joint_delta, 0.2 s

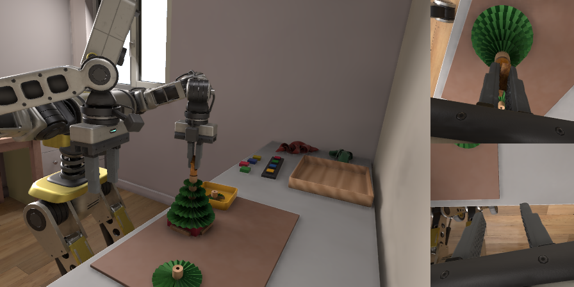R joints 133 77 -110 113 -73 107 -144, 348 -362 240, 0 0 -100, 0 -100 0, 46. L joints 111 -3 -98 70 113 -89 163, 438 -82 204, 0 0 -100, 100 2 0, 9. Torso joints 375. Base. Camera 688 -790 471, -25 93 -26, 96 28 7

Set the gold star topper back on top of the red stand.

R500500500499501501500500 L493501509500491494310499
